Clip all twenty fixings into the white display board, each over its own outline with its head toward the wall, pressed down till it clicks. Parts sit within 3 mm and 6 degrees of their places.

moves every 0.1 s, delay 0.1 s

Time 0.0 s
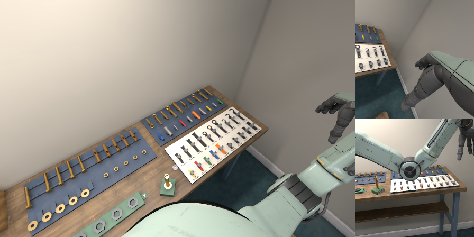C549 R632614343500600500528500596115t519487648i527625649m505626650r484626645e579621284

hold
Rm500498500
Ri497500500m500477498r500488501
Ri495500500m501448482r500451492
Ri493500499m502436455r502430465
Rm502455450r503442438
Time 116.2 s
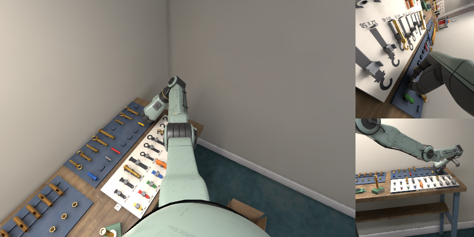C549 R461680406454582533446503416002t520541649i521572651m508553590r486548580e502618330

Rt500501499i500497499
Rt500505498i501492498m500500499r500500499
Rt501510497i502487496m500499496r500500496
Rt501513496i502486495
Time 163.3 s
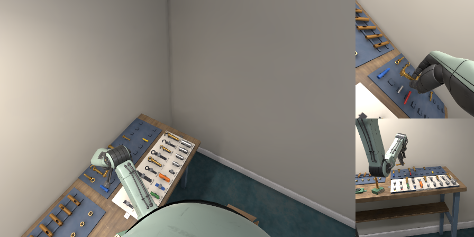C549 R419696340503598518411495545000t520545648i522570650m508554576r487551568e495666255

R517506485500531500500
R517506485499530500500
R518507485499530500500
R518507485500531500500
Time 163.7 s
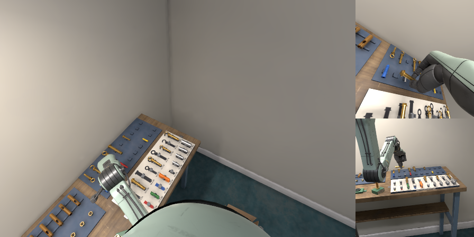C549 R427699333510599514441495580000t520545648i522570650m508554576r487551568e502667245

R518507485500532500500
R519508485499532500500
R519509485499532499500
R519510485499532499500t504517494
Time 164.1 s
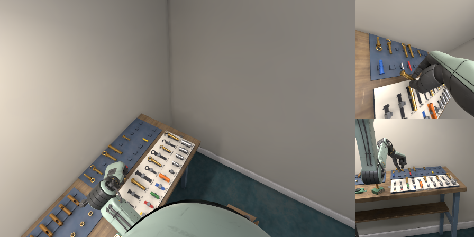C549 R436702326514599508485494599000t520545648i522570650m508554576r487551568e504667243

R519510484499533500500
R519511484499533500500
R518512486499530499500
R516512487499527499500
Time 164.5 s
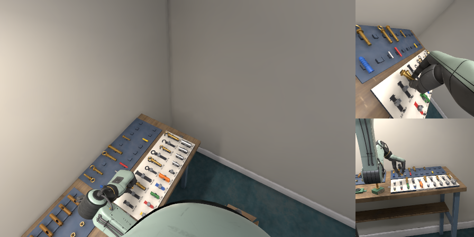C549 R444707319515599501533494594000t520545648i522570650m508554576r487551568e502667244

R513513490499521500500
R509514493499514499500
R504510496498508499500
hold
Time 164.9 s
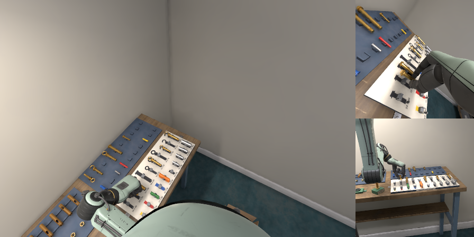C549 R448712316515599497554495584000t520545648i522570650m508554576r487551568e500667245

hold
R500500500
hold
hold
R500507499500501500500
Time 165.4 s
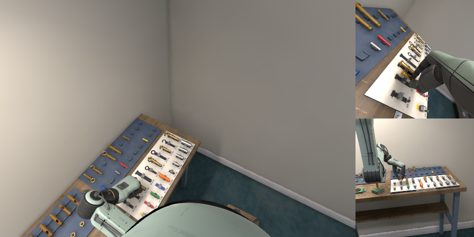C549 R448712316515599496554495584000t520545648i522570650m508554576r487551568e500667245

R499513499500502500500
R499513499500502500500
R500509499
R501505499
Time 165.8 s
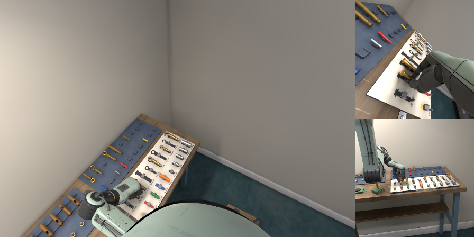C549 R448717315515599496557495582000t520545648i522570650m508554576r487551568e500667246

R501502499t502513496i501488496
Rt501504499i501496499
Rt500499500i501500500
R500500500i500501500
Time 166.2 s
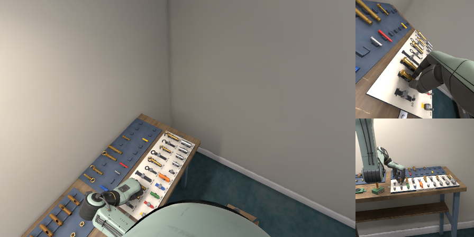C549 R448718315515599496556495582000t520544649i522571650m508554576r487551568e500667245

Rt500499500
Ri500501500
Rt500498500i500502500
Rt500498499
